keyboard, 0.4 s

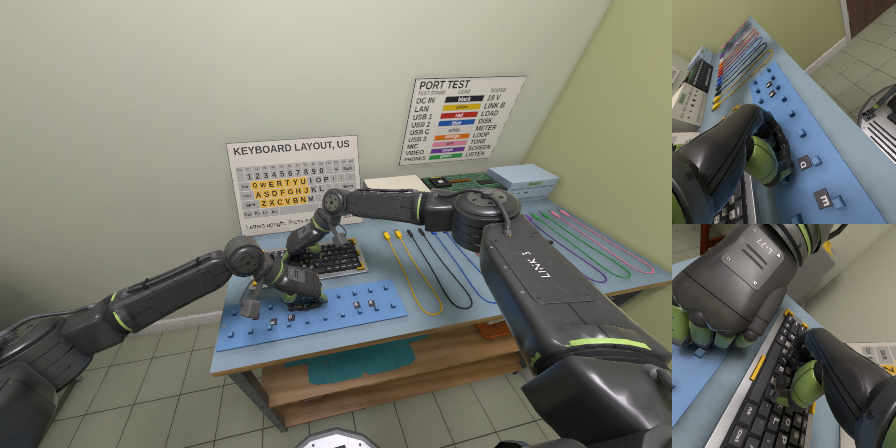R -91 503 417, 0 100 2, -98 0 -19, 15, tips 17 26 107, 17 68 108, 6 44 71, -10 40 63, -22 40 55. L -71 520 293, 0 100 -1, -99 0 -15, 4, tips 18 -33 106, 18 -59 108, 6 -44 71, -10 -41 63, -21 -39 57. Base. Camera 516, 0 64 77, 100 0 0

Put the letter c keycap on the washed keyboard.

R> d3 r1 w1 i1 l1 x1 middle 0 0 1 ring 0 0 1 little 0 0 2 L> x4 thumb 0 -2 -1 index 1 2 -1 middle 0 0 -3 ring 0 0 -3 little 1 -1 -2
